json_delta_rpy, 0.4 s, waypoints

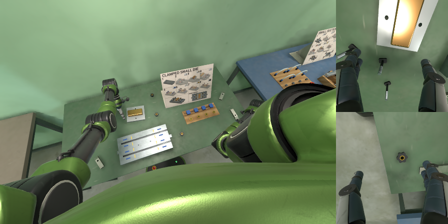R 217 -624 84, 0 0 -100, 100 0 0, 126, tips 0 -75 146, 12 74 147, -12 74 147. L 600 220 84, 0 0 -100, -100 0 0, 126, tips 0 75 145, 12 -74 147, -12 -74 147. Base. Camera 94 -17 938, 42 -11 -90, -25 -97 0

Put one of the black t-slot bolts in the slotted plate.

{"right": {"position": {"x": 0.3, "y": 0.3, "z": 0.1}}, "left": {"position": {"x": 15.6, "y": -0.3, "z": -3.8}, "rotation": {"roll": 0.0, "pitch": -4.0, "yaw": 0.0}, "grip": 0.88, "thumb": {"thumb_x": 0.0, "thumb_y": -12.2, "thumb_z": 0.0}, "index": {"index_x": 0.0, "index_y": 12.2, "index_z": 0.0}, "middle": {"middle_x": 0.0, "middle_y": 12.2, "middle_z": 0.0}}}
